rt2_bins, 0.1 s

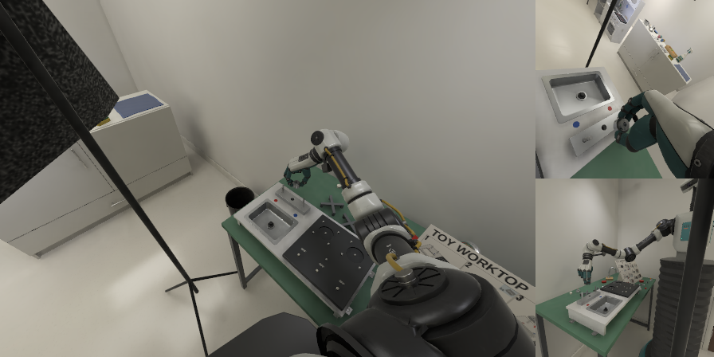R 506 -433 984, 0 0 -100, 67 74 0, 23, tips 15 27 124, 24 65 125, 6 66 125, -10 43 56, -22 42 50. Base. Head -30 44. Camera 66 -50 1568, 62 -36 -70, -50 -87 0

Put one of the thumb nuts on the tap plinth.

0 128 128 128 128 128 128 234 128 128 128 128 128 128 128 128 128 128 128 128 128 128 128 133 123 133 128 128
